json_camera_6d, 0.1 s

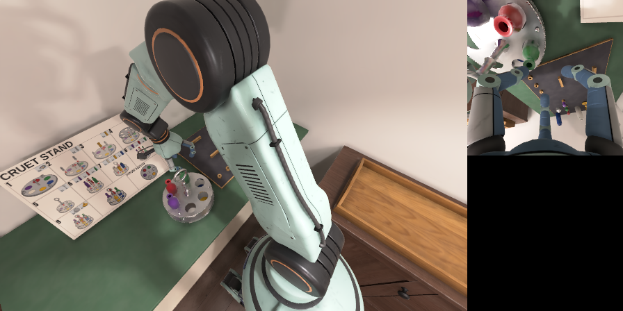R -197 15 689, 17 48 86, 4 -87 49, 61, tips 0 -38 147, 33 19 147, -33 19 147. Base. Camera 1504, 0 -62 -78
{"arm": {"position": [-0.197, 0.015, 0.689], "rotation": [-0.984, 0.053, 0.170, 0.037, -0.873, 0.486], "gripper": 0.061, "thumb": [0.000, -0.038, 0.147], "index": [0.033, 0.019, 0.147], "middle": [-0.033, 0.019, 0.147]}, "base": [0.000, 0.000, 0.000]}

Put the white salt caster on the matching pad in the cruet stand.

{"arm": {"position": [-0.184, -0.033, 0.728], "rotation": [-0.985, 0.113, 0.126, -0.037, -0.870, 0.492], "gripper": 0.061, "thumb": [0.000, -0.038, 0.147], "index": [0.034, 0.019, 0.147], "middle": [-0.033, 0.019, 0.146]}, "base": [0.000, 0.000, 0.000]}
